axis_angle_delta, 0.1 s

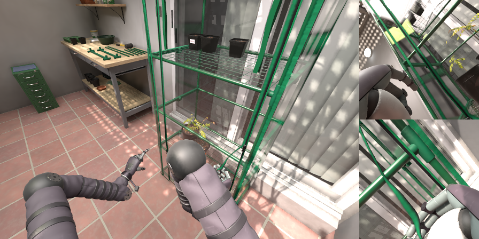R 556 -190 671, 98 5 -17, 5 -100 0, 0, tips 16 32 141, 22 46 141, 4 44 141, -13 42 136, -27 45 121. L 703 228 546, 79 -36 -50, -46 21 -87, 82, tips 15 25 137, 15 -109 140, 7 -35 79, -9 -33 70, -22 -32 63. Camera 60 3 1356, 80 1 -60, 1 -100 0

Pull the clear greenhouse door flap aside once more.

right position: -2.2 -0.6 -0.4; rotation: -0.02 0.02 1.00 3.0; thumb: 0.0 1.6 -0.5; index: -0.2 -0.8 -0.4; middle: 0.0 -0.4 -0.2; ring: 0.0 0.1 0.0; little: 0.0 0.1 0.0
left position: 0.0 0.0 0.0; gripper: 8.2; thumb: 0.0 0.0 0.0; index: 0.0 0.0 0.0; middle: 0.0 0.0 0.0; ring: 0.0 0.0 0.0; little: 0.0 0.0 0.0
